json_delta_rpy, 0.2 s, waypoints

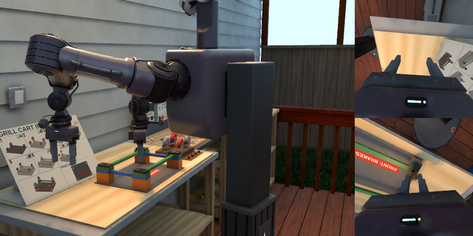R 383 -8 143, 0 0 -100, -69 73 0, 21. L 444 303 195, 0 0 -100, 97 22 0, 70. Base. Camera -647 1011 564, 63 -76 -18, -77 -63 0

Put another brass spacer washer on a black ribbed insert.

{"right": {"position": {"x": 1.7, "y": -2.6, "z": -0.6}, "grip": 0.15}, "left": {"position": {"x": 0.0, "y": -0.1, "z": 0.0}, "rotation": {"roll": 0.1, "pitch": 0.0, "yaw": 0.0}}}
